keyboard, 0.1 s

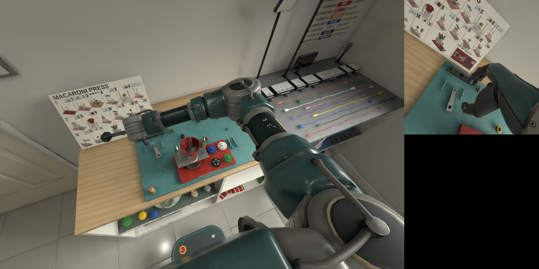R -248 577 379, -1 100 0, -33 0 94, 46, tips 15 17 124, 23 76 125, 6 80 125, -10 40 66, -21 40 59. Base. Camera 761, 0 83 56, 100 0 0

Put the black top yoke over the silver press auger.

> a6 f16 w17 x4 thumb 0 1 0 index 0 -2 0
